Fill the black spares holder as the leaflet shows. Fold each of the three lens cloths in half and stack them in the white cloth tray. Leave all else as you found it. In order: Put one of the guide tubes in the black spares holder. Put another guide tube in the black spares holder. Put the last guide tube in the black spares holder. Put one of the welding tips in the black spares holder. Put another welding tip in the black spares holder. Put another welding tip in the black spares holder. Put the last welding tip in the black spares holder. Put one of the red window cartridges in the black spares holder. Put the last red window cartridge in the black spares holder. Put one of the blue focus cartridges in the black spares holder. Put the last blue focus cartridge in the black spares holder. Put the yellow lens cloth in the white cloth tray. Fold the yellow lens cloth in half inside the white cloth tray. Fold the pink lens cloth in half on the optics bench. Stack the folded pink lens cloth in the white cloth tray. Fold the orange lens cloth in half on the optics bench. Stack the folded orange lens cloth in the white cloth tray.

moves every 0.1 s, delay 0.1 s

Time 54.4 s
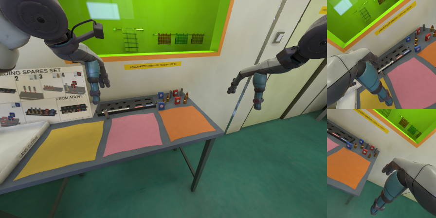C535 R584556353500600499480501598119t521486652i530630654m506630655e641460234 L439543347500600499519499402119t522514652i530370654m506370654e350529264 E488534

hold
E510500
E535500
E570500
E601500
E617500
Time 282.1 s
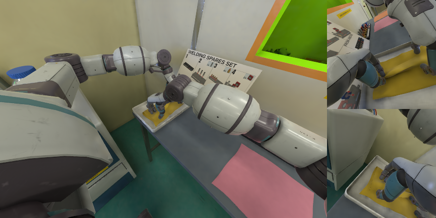C546 R487616355500600500428499570038t521531652i530590654m506590654e595565265 L513614386491600497420495559019t520458654i529441648m506396653e396552364 E548545

R501499500502500502500 L500495499500501501500
R501499499502500503500t500496501m500499501 L501492498500502500500
R501499499t500498500i500501500m500500501 L501493499
Rt500496500i500499500m500499500
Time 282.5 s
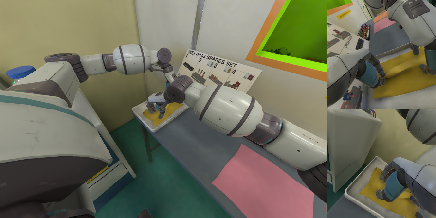C546 R487615354497600503428496569040t521530653i530590654m506590655e596566263 L513612386491600497421495561021t520458654i529441648m506392654e396552364 E548545

Rt500498500
hold
R501500501501500501500 L500499500
R502499501
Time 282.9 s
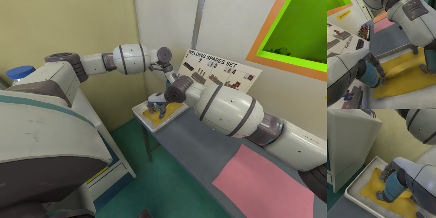C546 R487615355496600503428496569041t521527653i530589654m506589654e596566263 L513612386491600497421495561021t520458654i529441648m506392654e396552364 E548545

R505499502502499503500 L501497499
R507499504504499504500 L501496498
R510499506506499506500 L502494498
R511497506507499507500 L502493498
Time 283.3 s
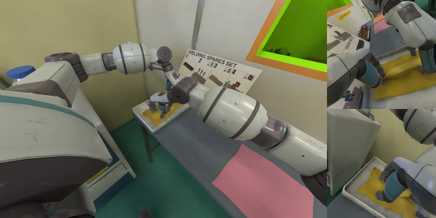C546 R489615356492599507428490569041t521527653i530589654m506589654e598569260 L514610385491600497421495561021t520458654i529441648m506392654e396552364 E548545

R514497507507498508500 L502492498
R514498508508498509500 L502491497
R514499508508498509500 L502491497
R513499508508498508500 L502491497
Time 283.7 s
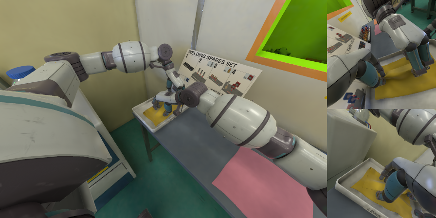C546 R494613359481597517428474565041t521527653i530589654m506589654e602575254 L514607384491600497421495561021t520458654i529441648m506392654e396551364 E548545

R512498507507498507500 L502493498
R509498506505499506500 L502494499
R507499504504499505500 L501496499
R505501503503500504500e502505494 L500497499
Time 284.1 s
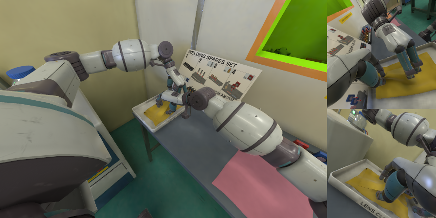C546 R498612362471593525430462561041t521527653i530589654m506589654e604582248 L515604384491600497421495561021t520458654i529441648m506392654e397551364 E548545

Re502502497 L500498499
R501499501
hold
hold
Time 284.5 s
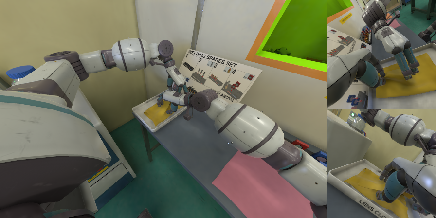C546 R499612363469591527431459560041t521527653i530589654m506589654e604583246 L515603383491600497421495561021t520458654i529441648m506392654e397550364 E548545

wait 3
L500497500
L500494499
L500492498
L500492498
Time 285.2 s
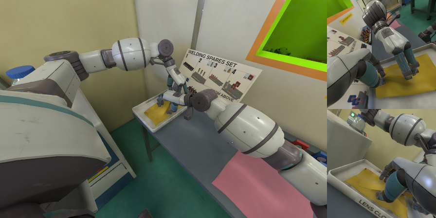C546 R499612363469591526431459560041t521527653i530589654m506589654e605583246 L515602383491600497421495561021t520458654i529441648m506392654e397550364 E548545

L500491499
L500492499
R498500503 L500495499
R496500505
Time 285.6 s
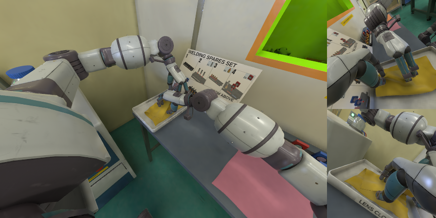C546 R499612363469591526431459560041t521527653i530589654m506589654e605583246 L515599383491600497421495561021t520458654i529441648m506392654e397550364 E548545

R495500507
R495500507
R495500506
R495500506
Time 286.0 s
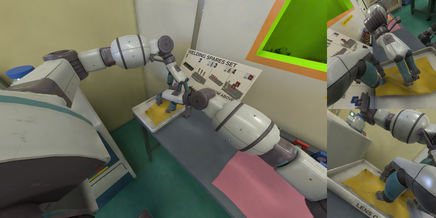C546 R497612365469591526431459560041t521527653i530589654m506589654e603583248 L515598382491600497421495561021t520458654i529441648m506392654e397550364 E548545

R495500506
R495500506
R497500504
hold
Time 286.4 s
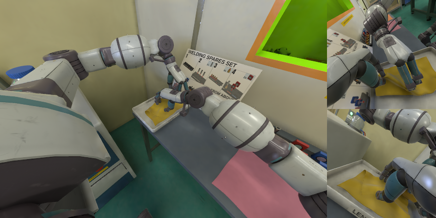C546 R495612368469591526431459560041t521527653i530589654m506589654e601583251 L515598382491600497421495561021t520458654i529441648m506392654e397550364 E548545

hold
hold
Lm500508501
Lm499506502
Lm499506502
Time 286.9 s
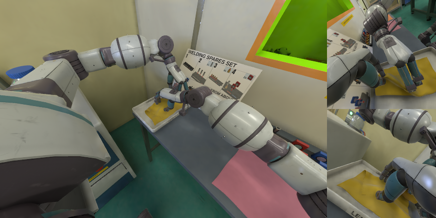C546 R495612368469591526431459560041t521527653i530589654m506589654e600583251 L515598382491600497421495561019t520458654i529441648m506395655e397550364 E548545

Lm499506502
Lm500508501
Lm500508500
Lm500509500
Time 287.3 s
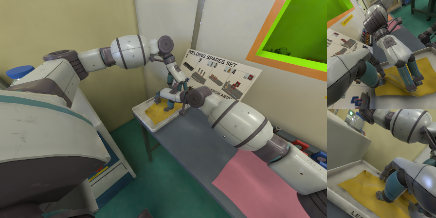C546 R495612368469591526431459560041t521527653i530589654m506589654e600583251 L515598382491600497421495561015t520458654i529441648m505404657e397550364 E548545

Lm500509499
Lm500509499
Lm501509499
Lm501509499
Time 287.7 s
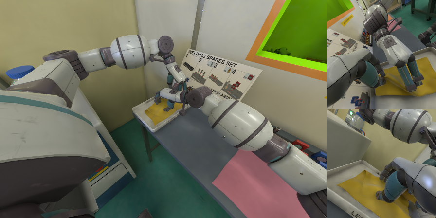C546 R495612368469591526431459560041t521527653i530589654m506589654e600583251 L515598382491600497421495561010t520458654i529441648m505415656e397550364 E548545

Lm501508499
hold
R500499499
R500498498499500499500
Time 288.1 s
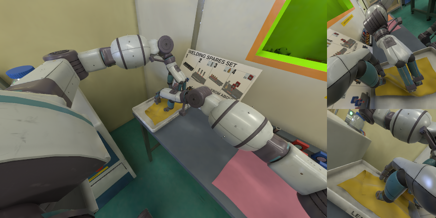C546 R495612368469591526431459560041t521527653i530589654m506589654e600583251 L515598382491600497421495561005t520458654i529441648m506424655e397550364 E548545

R499496496498500498500
R499494495498501497500
R497492492497502496500
R496490490495502495500 L501500499499500499500
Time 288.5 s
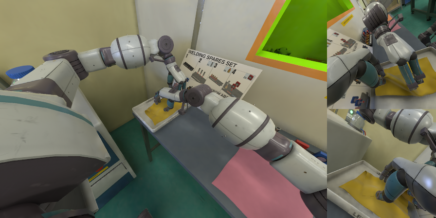C546 R494610366472593525430463561041t521527653i530589654m506589654e601581252 L515598382491600497421495561005t520458654i529441648m506424655e397550364 E548545

R493489488494502494500 L502501497499501498500
R491490488495502494500 L503503495498502496500
R489492489495502495500e499481510 L503504493498502495500
R489495491496502495500 L504505492497502494500
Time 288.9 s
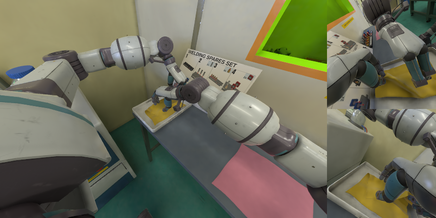C546 R492606361480596519430473566041t521527653i530589654m506589654e602574254 L516599381495600495422499562005t520458654i529441648m506424655e396550364 E548545

R492496494497502496500 L505506491496503493500
R494499495497501497500 L505508491495503493500
R497499498 L505509491495503493500
L505510492496503492500
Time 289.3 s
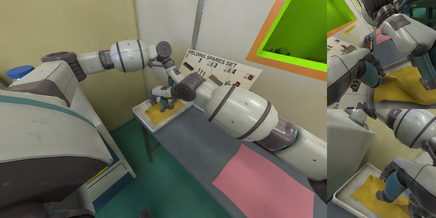C546 R489605359485598515430479568041t521527653i530589654m506589654e601569258 L518602377503599490424509565005t520458654i529441648m506424655e395551363 E548545

L505511492496503492500
L504512493495503492500
L504513494495503493500
L504513495496503493500
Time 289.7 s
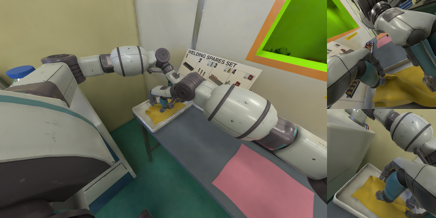C546 R489605359485598514430479568041t521527653i530589654m506589654e600568258 L521606374514598483429522567005t520458654i529441648m506424655e393553362 E548545

L504512496496503493500
L503509497497502494500
L501507498498502496500e500499500
L501505498498501498500e500499500
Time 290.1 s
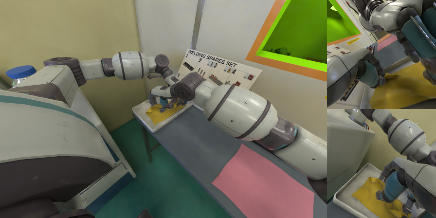C546 R489605359485598514430479568041t521527653i530589654m506589654e600568258 L522610372522595478434531568005t520458654i529441648m506424655e394555362 E548545

L501503499499501499500
hold
hold
hold
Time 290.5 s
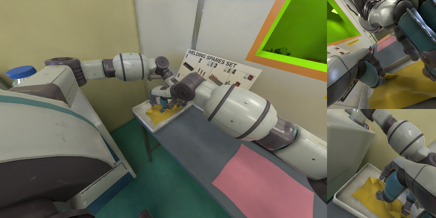C546 R489605359485598514430479568041t521527653i530589654m506589654e600569258 L523611371522595476435532569005t520458654i529441648m506424655e394555362 E548545

R499501500
R499503501 L500501500
R499506503 L500502500
R499507505
R499510505 L500502500
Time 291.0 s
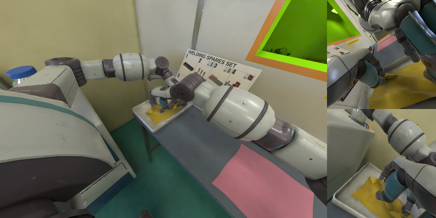C546 R489607360485598514430479568041t521527653i530589654m506589654e600569258 L523612371522595477435532569005t520458654i529441648m506424655e394555362 E548545

R499512505 L500502500
R500512504 L500502500
R500510502 L500501500
R499507500 L500502500
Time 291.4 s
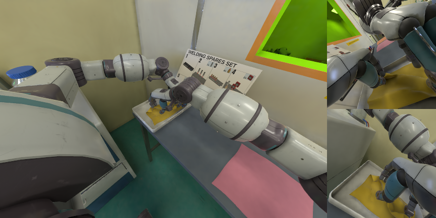C546 R488611362485598514430479568041t521527653i530589654m506589654e598572259 L523613371522595477435532569005t520458654i529441648m506424655e394556362 E548545

R499505500
hold
hold
hold
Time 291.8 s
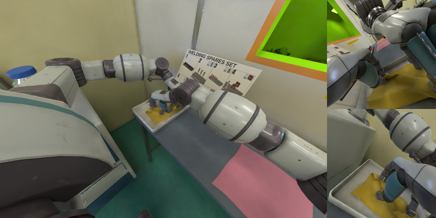C546 R488613362485598514430479568041t521527653i530589654m506589654e598573259 L523613372522595477435532569005t520458654i529441648m506424655e394556362 E548545

L500501500
L500502500
hold
L500503500t502494499
Lt502490498
Lt503487497
Lt504485496
Lt504485495
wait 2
Lt504485494
Lt505483494
R501501500 Lt503491498
L500502500t502496500
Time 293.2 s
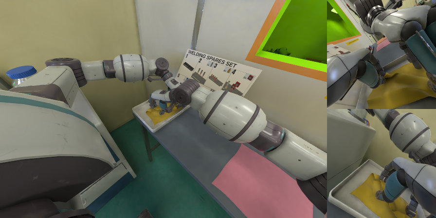C546 R488613362485598514430479568041t521527653i530589654m506589654e598573259 L523614372522595477435532569003t520455653i529440648m506424655e394556362 E548545

R500501500
Lt502494499
R500502501 L500503500t503492498
R500502500 Lt504490497
R499501498 Lt504489496
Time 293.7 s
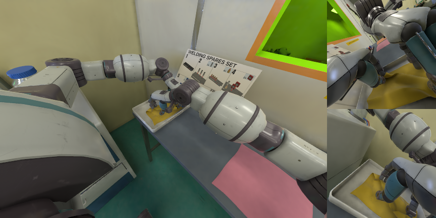C546 R488613362485598515430479568041t521527653i530589654m506589654e598573259 L523613372522595477435532569003t520456654i529439648m506424655e394556362 E548545

R497501495 Lt505488495
R496501494 Lt505486495
R496501494 Lt506485495
R497501494 Lt506483496
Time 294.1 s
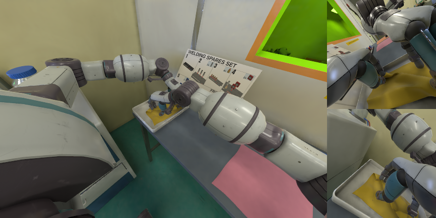C546 R487614360485598515430479568041t521527653i530589654m506589654e598574258 L523614372522595477435532569003t520456653i529440648m506424655e394556362 E548545

R497502494 L500503500t506485496
R496502494 Lt506486497
R496501494 Lt506486497
R496501494 Lt507486497
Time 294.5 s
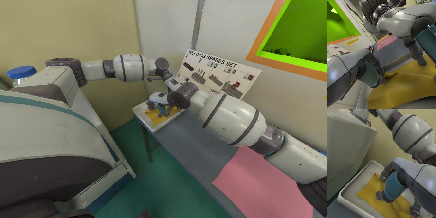C546 R486614358485598515430479568041t521527653i530589654m506589654e598575258 L523614372522595477435532569003t521455653i530439648m506424655e394556362 E548545

R497501494
R498501496t501500501 Lt507487496
Lt507488496
L500502499t507491496
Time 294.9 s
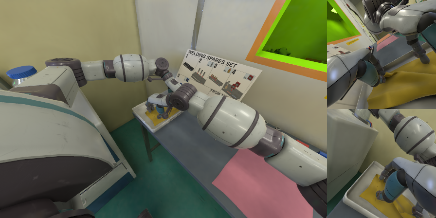C546 R484614355485598515430479568041t520528653i530589654m506589654e599576257 L523613372522595477435532569002t521454654i530438649m506424655e394556362 E548545

Rt502499500 Lt507493496
L500503500
Rt502498500 Lt507491496
Lt508488497
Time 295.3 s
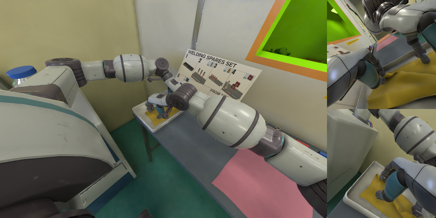C546 R484614355485598514430479568041t521528653i530589654m506589654e599575257 L523614372522595477435532569003t521456653i530440647m506424655e394556362 E548545

R500498500t501494500i500503500m500503500 Lt508488498
R500495500t501489500i500507500m500507500 Lt508492500
R500493501t501485500i500510501m500510500 L500503500
R499496504499500499500t500489500i500511501m500511500 Lt508492500
R498499506t499491500i500511500m500511500 Lt509491499
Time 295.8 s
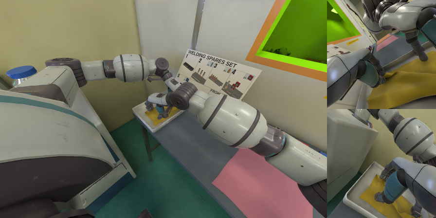C546 R484613355485598514430479568057t522518653i530596654m506596654e599575257 L523613372522595477435532569003t521455654i530439648m506424655e394556362 E548545

R498500507498500498500t499492500i500511500m500511500 L500503500t509490498
R499500507498500498500t499493500m500508500 Lt509491497
R498499508498500498500 Lt509494497
R498500508498501498500 Lt508498498
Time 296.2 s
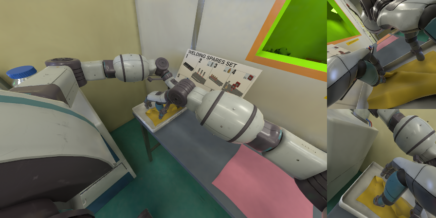C546 R484612357488598512429483569082t521507653i530609655m506609655e597573260 L523613372522595477435532569003t521454654i530438649m506424655e394556362 E548545

R498500508498501497500 Lt507499498
R498501507498500497500 Lt508496497
R497500507497500498500 Lt508493497
R498500507498500498500 Lt509489498
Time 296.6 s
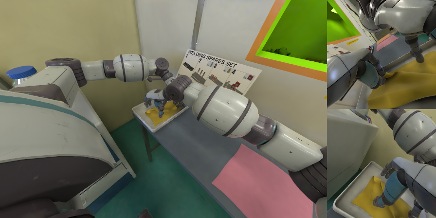C546 R483612360491599509429487569085t521505653i530610655m506611654e594570264 L523613372522595477435532569004t521457653i529441647m506424655e394556362 E548545

R499500507498500498500 Lt508491500
R499501504 Lt507494501
R500503502
R500505501 Lt508492500
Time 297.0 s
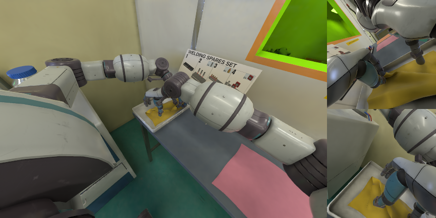C546 R483612363493600506429491570085t521505653i530610655m506611654e591568267 L523613372522595477435532569004t521456654i530439648m506424655e394556362 E548545

R500506500 Lt508491499
R500504500 Lt508489497
Lt508492496
Lt507498498
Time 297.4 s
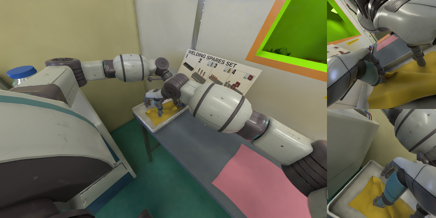C546 R482614363493600506429491570085t521505653i530610655m506611654e591569267 L523613372522595477435532569003t522454655i530438649m506424655e394556362 E548545

L500502499t506499498
L500502500t507496497
Lt506494498
R500501501 L500503500t501495499
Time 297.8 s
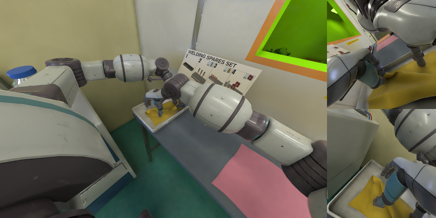C546 R482614363493600506429491570085t521505653i530610655m506611654e591569267 L523613372522595477435532569005t522458653i529441647m506424655e394556362 E548545

Lt500496500
Lt500495500
R500501500 Lt500492500
hold
R500502500 Lt500490499
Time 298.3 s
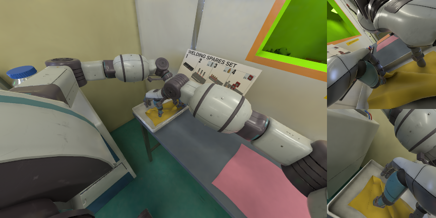C546 R483614363493600506429491570085t521505653i530610655m506611654e591569267 L523613372522595477435532569004t522457654i529440648m506424655e394556362 E548545

R499502498 Lt501488498
R498502496 L500503500t501487496
R497501495t501500500 Lt500492496
R497501495 Lt498499497
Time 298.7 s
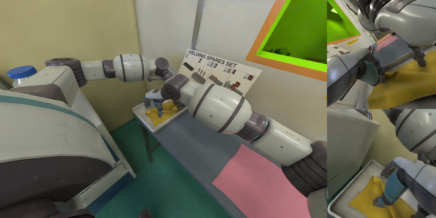C546 R482615362493600506429491570085t520505653i530610655m506611654e591570267 L523613372522595477435532569003t522454655i530437649m506424655e394556362 E548545

R497501495t502500500 L501502500t498500498
R497501495 Lt499497497
R497501495t502500500 L500503501t500493497
R497501495 Lt500494499
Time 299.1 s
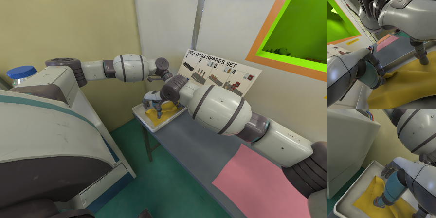C546 R481615360494600506429491570084t520505653i530610655m506611654e591570266 L523613371522595477435532569005t521458653i529441648m506424655e394556362 E548545

R497501495t502500500 Lt501494500
R497501495t503499500 Lt500495501
R497501495
R497501496 Lt501494501
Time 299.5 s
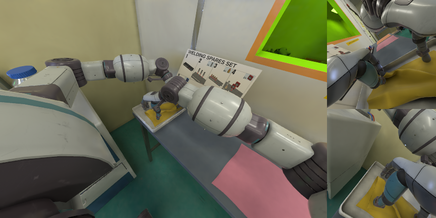C546 R480615358494600506429491570084t521506653i530610655m506611654e592570266 L523613372522595477435532569004t521456654i529440648m506424655e394556362 E548545

R498501497 Lt501492500
L501503500t502491498
Rt501500500 Lt501494497
Lt500503499
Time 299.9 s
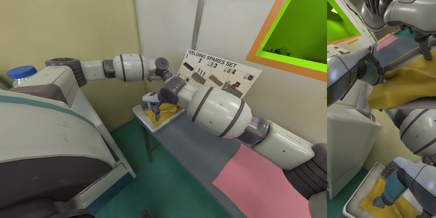C546 R479615356494600506429491570085t522505653i530610655m506611654e592571266 L522613372522595477435532569003t521454655i530437649m506424655e394556362 E548545

Lt500504499
Lt500504498
R499501500 Lt500500498
R498501498 Lt501495498
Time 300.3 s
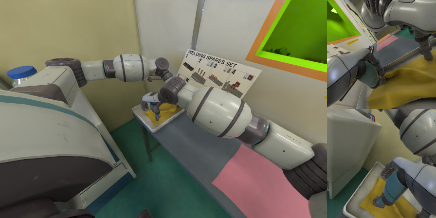C546 R479615356494600506429491570084t522505653i530610655m506611654e592571266 L523613372522595477435532569005t520458653i529441647m506424655e394556362 E548545

R497501496 Lt502490499
R497501495t500500501 Lt501492500
R497501495 Lt501495501
R496501495 Lt501494501
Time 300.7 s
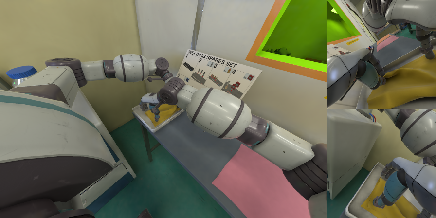C546 R478615355494600506429491570085t522505653i530610655m506611654e592571265 L523613372522595477435532569004t520457653i529441648m506424655e394556362 E548545

R496501495t501500500 Lt501493500
R496501495 Lt502490498
Rt502500499 L500503500t503489497
Lt502492497
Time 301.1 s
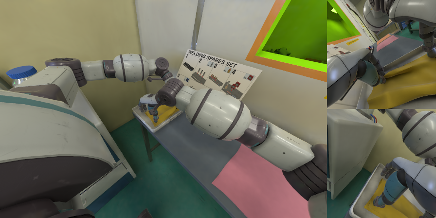C546 R477615353494600506429491570084t520505654i530610655m506611654e592571265 L523613372522595477435532569003t520455655i529439649m506424655e394556362 E548545

R500501500 Lt502496497
L501502500t501499498
Rt503500500 Lt501498497
Lt502494497
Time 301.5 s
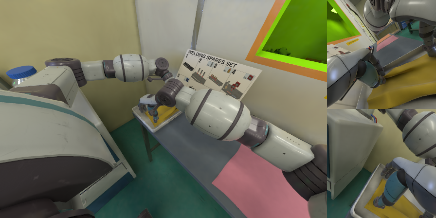C546 R476615352494600506429491570084t520505653i530610655m506611654e592572265 L523613372522595477435532569004t520457654i529440648m506424655e394556362 E548545

L500503501t502492498
Lt501494500
Rt501504501m500498500 Lt501504501i500480508m500499500
R500501500t500505501i500497500m500495500 Lt501507500i501474509m500497500
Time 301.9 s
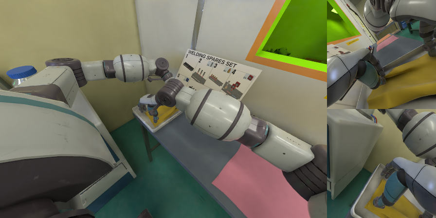C546 R476615352494600506429491570085t521505653i530610655m506611654e592572265 L523613372522595477435532569004t520457653i529441648m506424655e394556362 E548545

Lt501509500i501473507
Rt500503500i500497500 Lt501510500i500493501
Rt500501500i500501500 Li500503499
Rt501503500i500500499m500499500 Lt500509502i500506499
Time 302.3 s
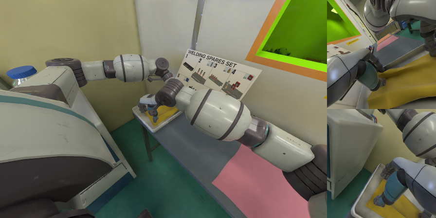C546 R476615352494600506429491570077t521509653i530607655m506606654e592572265 L523613372522595477435532569022t522461652i530416655m506421655e394556362 E548545

Rt500501500i500498500m501500500
Rt501502500i500499500m500499500 Lt500503501i500503499m500501499
Rt500501500i500499500m500501500 Lt500498500i500504499m500503499
Lt500496499i500504499
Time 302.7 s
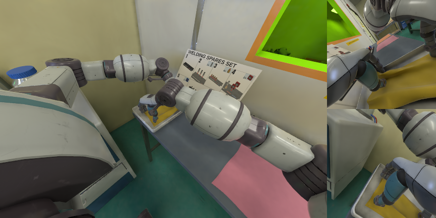C546 R476615352494600506429491570075t521510653i530606655m506605655e592572265 L523613372522595477435532569019t522462652i530422654m506422654e394556362 E548545

Ri500499500
Rt501501500 L500501500t500499500m500501500
L500499500t500502501
R500499500 L499497500t500503501i500499500
